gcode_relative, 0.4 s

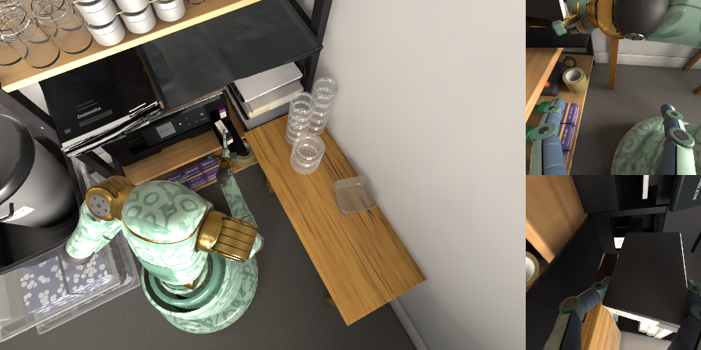R 496 42 70, 90 36 -24, 23 9 97, 52, tips 0 -4 96, 0 59 89. L 273 87 82, 58 -58 -58, -71 -71 0, 83, tips 0 50 96, 0 -49 97. Camera 16 -274 1131, 34 12 -93, 32 -95 0

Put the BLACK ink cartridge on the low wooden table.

T1 G91 G1 X-5.3 Y-15.5 Z9.7 A7.6 B7.0 C-2.1 S36.8
